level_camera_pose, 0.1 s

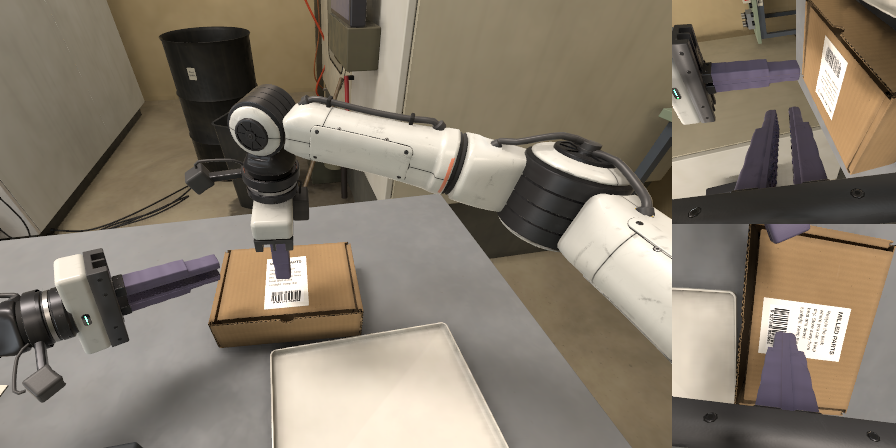R -87 394 354, -4 100 6, -10 -7 99, 0. L -189 360 325, 80 19 57, -15 98 -11, 12. Base. Head -10 40. Camera 534, 0 64 77, 100 0 0
R478599339496600506490493599000 L453590331580519557485598489012 B500500500 E500500

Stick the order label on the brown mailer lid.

R481597339496600506490493599040 L452589329580519557485598489052
